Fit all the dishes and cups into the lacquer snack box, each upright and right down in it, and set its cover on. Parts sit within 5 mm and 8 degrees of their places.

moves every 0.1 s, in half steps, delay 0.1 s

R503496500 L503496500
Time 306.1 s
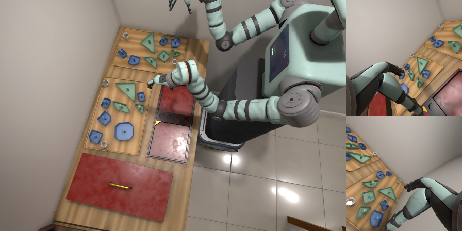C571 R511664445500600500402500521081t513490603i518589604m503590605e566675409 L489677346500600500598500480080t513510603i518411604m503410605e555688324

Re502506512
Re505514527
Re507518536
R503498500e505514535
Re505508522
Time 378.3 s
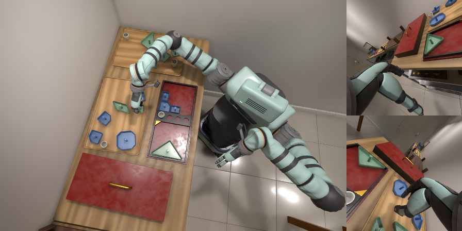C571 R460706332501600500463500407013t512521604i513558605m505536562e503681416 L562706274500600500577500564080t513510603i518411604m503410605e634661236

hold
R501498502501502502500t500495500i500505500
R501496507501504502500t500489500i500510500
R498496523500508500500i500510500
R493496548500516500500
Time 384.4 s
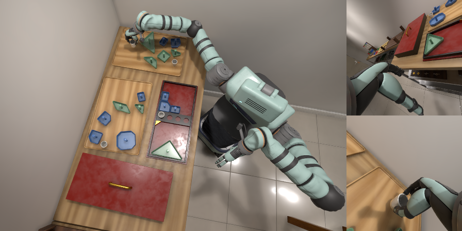C571 R445719438500600501402499522016t513519604i513558605m505537554e536700452 L562706274500600500577500564080t513510603i518411604m503410605e634661236

R558498407497464500500e522510510
R557498406496466498500e514508507
R557498406497466497500e508504504
R558498407499464498500e503504500
R557498406499464498500e496504498
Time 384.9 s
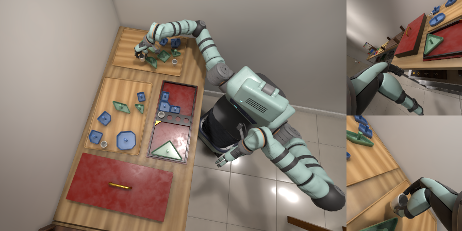C571 R462720410499600501401499486016t512519604i513558605m505537554e541703454 L562706273500600500577500564080t513510603i518411604m503410605e633662236

R557498406497466497500e489500496
R558498407497466497500e485496494
R558498407499466498500e480494491
R557498406499466498500e473492489
R557498406499464498500e467488486
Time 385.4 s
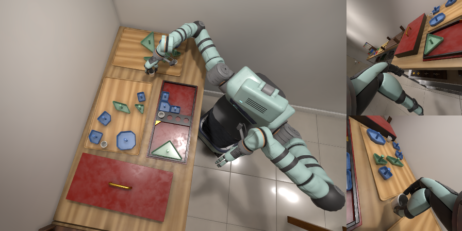C571 R475720387499600501409499459016t512519604i513558605m505537554e537702453 L562706274500600500577500564080t513510603i518411604m503410605e633662236

R558498407497464497500e463482481
R558498407497466497500e457480476
R558498404499466498500e450478471
R558498404499464498500
R558498407499464498500
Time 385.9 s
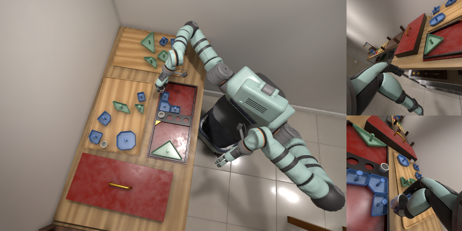C571 R490720361499600501427500431016t512519604i513558605m505537554e526696446 L562706273500600500577500564080t513510603i518411604m503410605e633662236

R558496407499466498500
R560496406497466497500
R558498407497466497500
R555502413499468498500
R551504421499470498500
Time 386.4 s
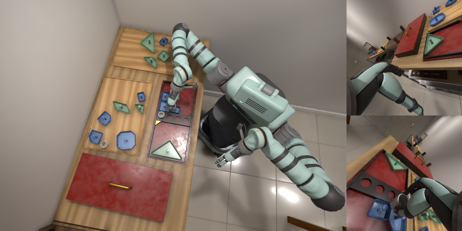C571 R506720334499600501455501411016t512519604i513558605m505537554e511686430 L562706273500600500577500564080t513510603i518411604m503410605e633661236

R541514440499476498500t501508499
R526534465499486498500
R511540485
R505530496
R503516500
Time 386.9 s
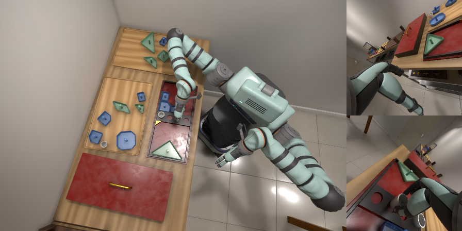C571 R510728327500600500463500407016t512519605i513558605m505537554e505684422 L562706273500600500577500564080t513510603i518411604m503410605e633661236

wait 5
R501498502
hold
hold
hold
R503500503500500503500
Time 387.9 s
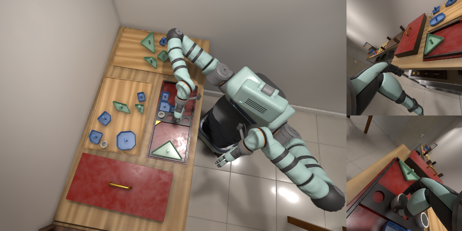C571 R510729328500600500463500407016t512519605i513558605m505537554e506685423 L562706273500600500577500564080t513510603i518411604m503410605e633661236

R501502504
R503506503500500503500
R501510502
R501510502
R503506500
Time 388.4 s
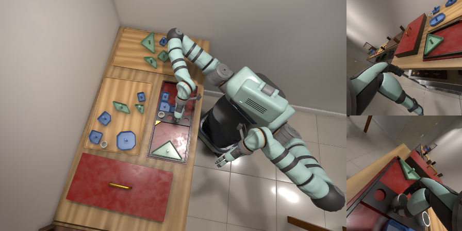C571 R510732328498600500463499407016t512519605i513558605m505537554e506685423 L562706273500600500577500564080t513510603i518411604m503410605e633661236

R503502500
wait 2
Rt501504499i500497499
Rt500499500i500499500
Ri500501500
Rt500498500i500502500
Rt500498500i500502500
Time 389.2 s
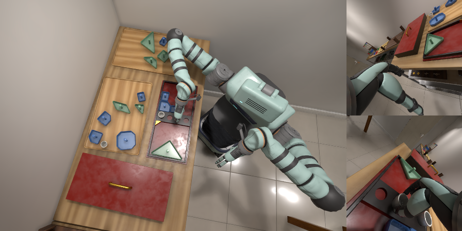C571 R510732328498600500463500407019t512518605i513560605m505537554e506686423 L562706273500600500577500564080t513510603i518411604m503410605e633661236

Rt500497500i500503500
Rt500492500i500508500m500499503
Rm500500505
Rt500495500m500500505
Rm500500505
hold
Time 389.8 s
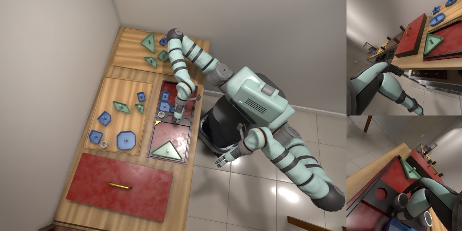C571 R510732328498600500463499407030t512510605i513568605m505537559e506686423 L562706273500600500577500564080t513510603i518411604m503410605e633661236

hold
R503492500m500500501
R503484500
R503466500499500498500e504488499
R503446500
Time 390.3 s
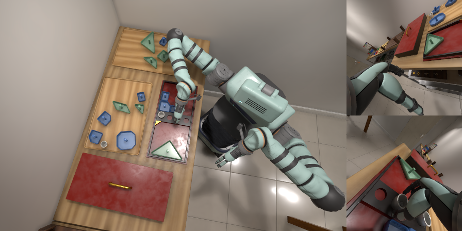C571 R510729328499600500463499407030t512510605i513568605m505537562e506684423 L562706273500600500577500564080t513510603i518411604m503410605e633661236

R501434502500500497500
R501432502
R502442499
R503462500
R503478500
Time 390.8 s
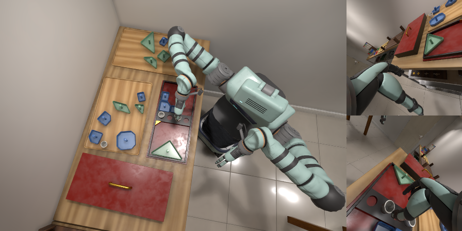C571 R510714328500600500463500407030t512510605i513568605m505537562e507681423 L562706273500600500577500564080t513510603i518411604m503410605e633661236

hold
hold
hold
B500501498
B501503492
R503496500 B503506483
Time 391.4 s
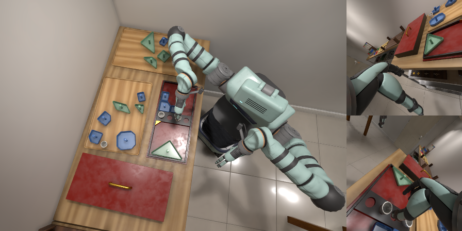C571 R510713328500600500462500407030t512510605i513568605m505537562e508681423 L561706274500600500577500563080t513510603i518411604m503410605e632661235

B505510474
B507513466
B508516459
B509519451
B510521444
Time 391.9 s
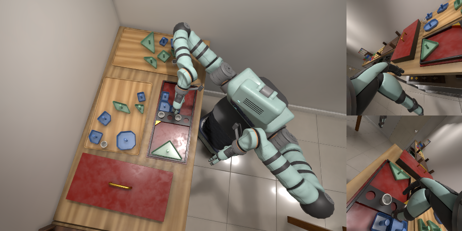C571 R508713336500600500451500413030t512510605i513568605m505537562e519681431 L552706275500600500585500553080t513510603i518411604m503410605e616661228

B512523438
B513525432
B514526428
B515527425
B516529422
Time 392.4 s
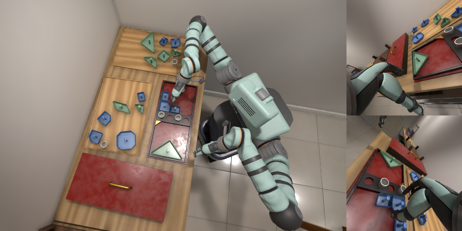C571 R508713355500600500428500430030t512510605i513568605m505537562e544681443 L533706284500600500596500527080t513510603i518411604m503410605e583661221

B516530420
B516529421
B515529421
B515529422
B515528424
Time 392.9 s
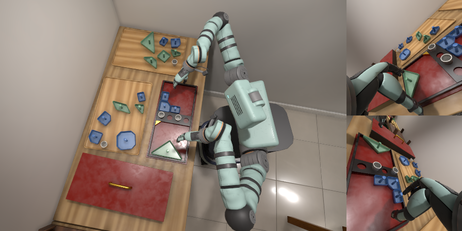C571 R514713374500600500410500455030t512510605i513568605m505537562e574681447 L516706299500600500600500496080t513510603i518411604m503410605e545661223

B515527427
B513525432
B512523437
B511521443
B510519450
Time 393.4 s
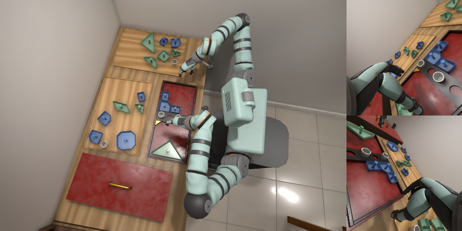C571 R522713387500600500403500478030t512510605i513568605m505537562e600681443 L507706314500600500596500473080t513510603i518411604m503410605e514661235

B508516457
B506513465
B505510473
B503507482
B502504490
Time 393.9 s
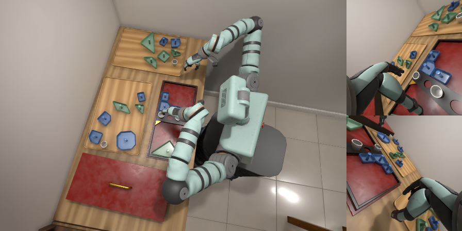C571 R529713394500600500400500492030t512510605i513568605m505537562e612681439 L503706324500600500591500459080t513510603i518411604m503410605e501661243

hold
hold
hold
hold
hold
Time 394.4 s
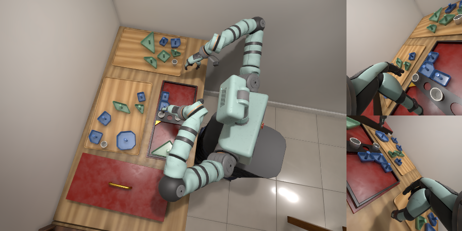C571 R529713395500600500400500493030t512510605i513568605m505537562e612681439 L502706324500600500591500459080t513510603i518411604m503410605e500661243

R495496504 L495498494500496500500
R487498513 L481498487500492500500
R472498532 L457496473500482500500
R453502550 L431496461500472500500
R440516563 L416498453500466500500
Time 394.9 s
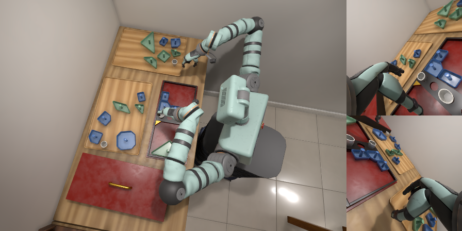C571 R522714402500600499400500493030t512510605i513568605m505537562e609681439 L493706319500600500596500471080t513510603i518411604m503410605e500664239

R435534569 L408500449500462500500
R439548567 L405498446500462503500
R446554560 L408498446500462503500
R465542539 L414510450498464501500
R483526520 L424522456500468503500
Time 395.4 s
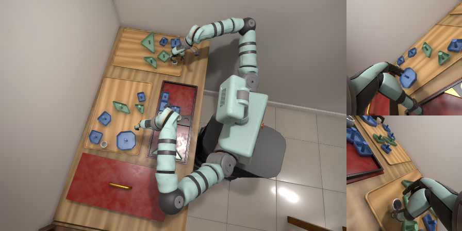C571 R507726418501600499400501492030t512510605i513568605m505537562e601685441 L467708306501600500600499506080t513510603i518411604m503410605e499669232

R495510507 L449524470500478503500
R500500500 L475518482498488501500
R503498497501500502500 L492508494
L499502498501498502500
R502496499 L502498499
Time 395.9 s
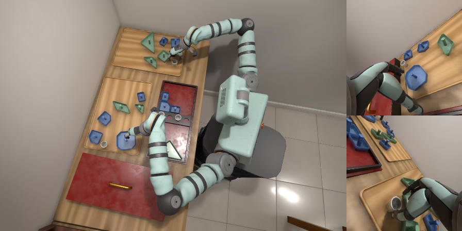C571 R506728419500600500400500492030t512510605i513568605m505537562e601685441 L459712301500600500598500518080t513510603i518411604m503410605e498672231

hold
hold
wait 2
L501498502
hold
hold
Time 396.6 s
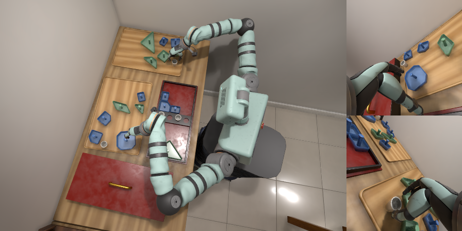C571 R506728419500600500400500492030t512510605i513568605m505537562e601685441 L459712302500600500598500518080t513510603i518411604m503410605e498672232

L503496497
hold
R502502499
R504510499
R504516499t501502500i500498500
R503520500t501507500i501493500m500500498
R502520499t500505500i500495500m500500501
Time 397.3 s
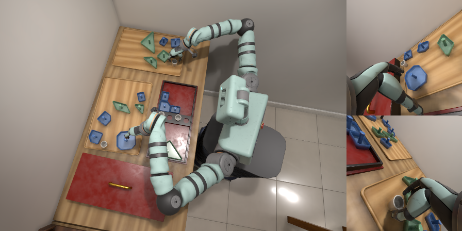C571 R506732420500600500400500493027t513512605i513566605m505537562e601686441 L459712302500600500598500518080t513510603i518411604m503410605e498672231

R503514497t500505500i500495500m500500501
R503506497t500504500i500496500m500500501
R502500499t500504500i500496500
Rt500504500i500496500
Rt500504500i500496500
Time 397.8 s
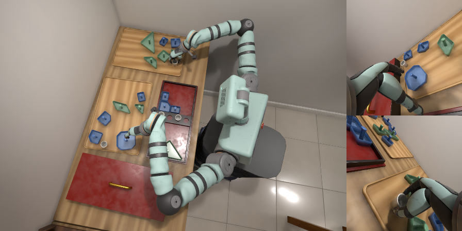C571 R506734419500600500400500492017t513518605i513559605m505537562e601687442 L459712302500600500598500518080t513510603i518411604m503410605e498672231

Rt500501500i500499500
R502492499t500505499i500496499m500500499
R502480499t500507498i500494498m500500497e495490497
R502460493500498500500t500508498i500492498
R504438483i501493499m500500497
R508436462500494500500m500500497
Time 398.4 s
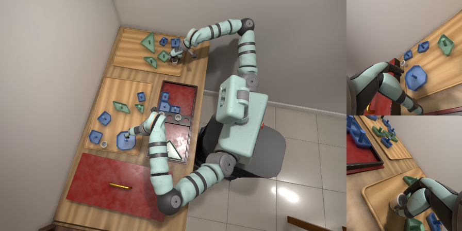C571 R506728419500600500400500492015t513519604i512558605m505537560e601684441 L459712302500600500598500518080t513510603i518411604m503410605e498672231

R513452434500488500500
R515472412500484500500m500500497
R516486398500482500500
R518496394500480500500
R518498394499480498500m500501498e461480488
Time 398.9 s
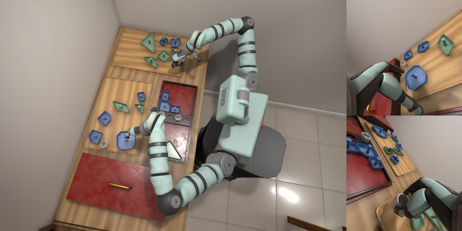C571 R510720394500600501403500477015t512520604i513559605m505537556e596680439 L459712302500600500598500518080t513510603i518411604m503410605e498672231

R520498392499480498500e455476483
R520496392500480500500e449476480
R520496392498480501500
R518496391497480500500
R518498394499480498500
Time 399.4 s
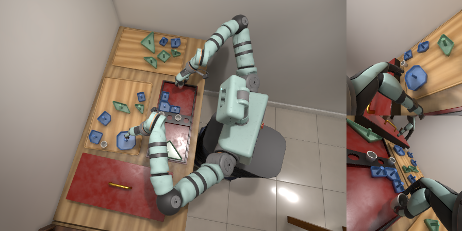C571 R515720368500600501408500461016t512520604i513559605m505538554e582673433 L459712301500600500598500518080t513510603i518411604m503410605e498672231

R518498394500480500500
R518496394498480501500
R518496394497480500500e434476443
R519498398497480500500e440476441
R518500409498482501500
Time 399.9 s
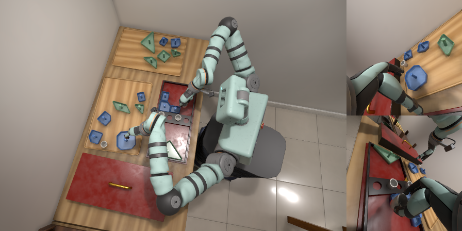C571 R519720338500600501417501444016t512520604i513559605m505538554e564665418 L459712301500600500598500518080t513510603i518411604m503410605e498672231

R513512432498488501500
R508532462497492500500
R504538486
R503528497
R503516500
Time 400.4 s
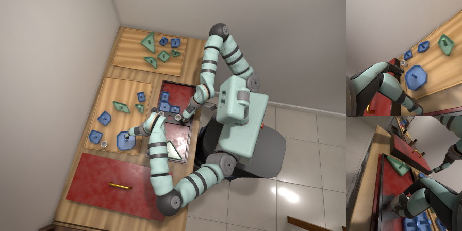C571 R521727325500600500422500437016t512520604i513559605m505538554e556666411 L459712301500600500598500518080t513510603i518411604m503410605e498672231

hold
hold
hold
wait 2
Rt501506499
R503498503
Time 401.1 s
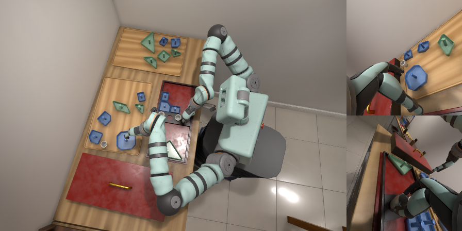C571 R521729326500600500422500437016t513520604i513559605m505538554e555667411 L459712301500600500598500518080t513510603i518411604m503410605e498672231

hold
hold
hold
R503498500501500502500
R504502502501500504500
R504508502
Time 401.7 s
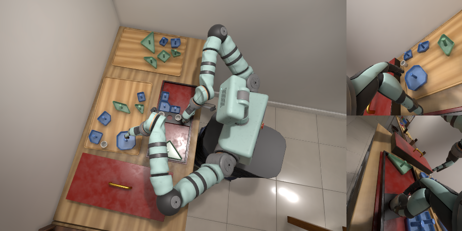C571 R521729326499600500422499437016t513520604i513558605m505538554e555667411 L459712301500600500598500518080t513510603i518411604m503410605e498672231

R503512500
R503510500
R503508500
hold
hold
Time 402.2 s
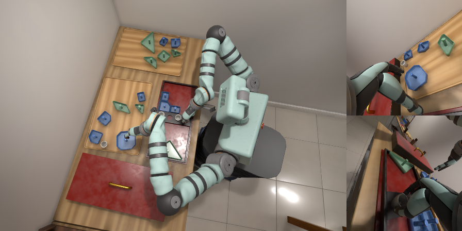C571 R521732326498600500422499437016t513520604i513558605m505538554e554668411 L459712301500600500598500518080t513510603i518411604m503410605e498672231

Rt501505500i500494499
Rt500502500i500498500
Rt500499500i500501500
Ri500501500
Rt500498500i500502500
Rt500498500i500503500
Rt500494500i500506500m500500501
Rt500493500i500508500m500499504
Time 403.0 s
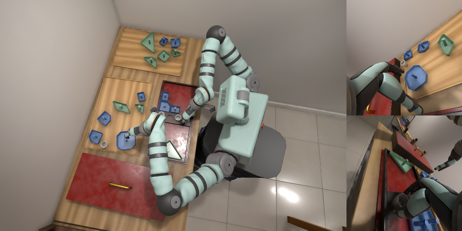C571 R521732326498600500422499437022t513516605i513563606m505538554e554668411 L459712301500600500598500518080t513510603i518411604m503410605e498672231

Rm500500505
Rm500500505
Rm500500504
Rm500499503
R503496500t500504500i500497500m500499502
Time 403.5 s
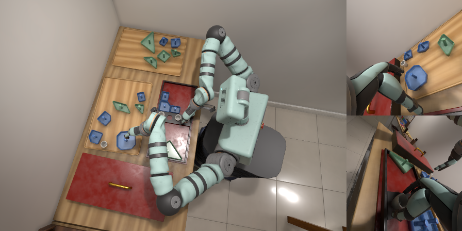C571 R521732326498600500422499437030t512510605i513569606m505537561e554668411 L459712301500600500598500518080t513510603i518411604m503410605e498672231

R503486500t500507500i500492500
R503474503t500501500i500497500
R502464512500502500500t500506499i500495499m500500499
R500462528500504500500t500501500i500497500m500500501
R496474558500508500500t500504500i500495500
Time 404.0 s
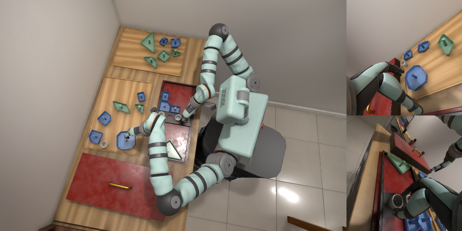C571 R521726329498600500421499438020t513516604i513562605m505536562e559666414 L459712301500600501598500518080t513510603i518411604m503410605e498672231

R492490585500512500500t500504500i500496500m500500501
R492498600500516500500
R493498607500516500500i500496500m500500499
R492496609502516499500t501506499i501493499m500500498
R492496606502518499500t500500501i500499500m500501500
